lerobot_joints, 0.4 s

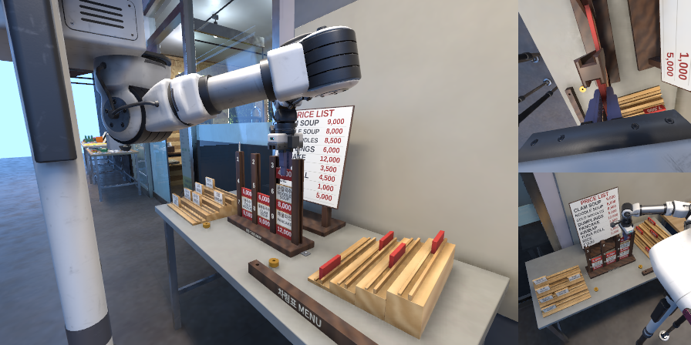R joints 56 101 -88 119 -80 87 -27, 662 31 250, 1 0 -100, 100 1 1, 9. Torso joints 656. Base. Camera 131 -537 391, 59 79 -18, 80 -60 -1
{"j1.pos": 56.1, "j2.pos": 101.1, "j3.pos": -87.5, "j4.pos": 119.1, "j5.pos": -79.5, "j6.pos": 86.8, "j7.pos": -27.3, "grip.pos": 8, "t1.pos": 655.9, "forward.pos": 0.0, "left.pos": 0.0, "turn_left.pos": 0.0}

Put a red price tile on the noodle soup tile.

{"j1.pos": 56.0, "j2.pos": 99.8, "j3.pos": -90.0, "j4.pos": 119.7, "j5.pos": -82.0, "j6.pos": 85.2, "j7.pos": -26.9, "grip.pos": 0, "t1.pos": 655.9, "forward.pos": 0.0, "left.pos": 0.0, "turn_left.pos": 0.0}
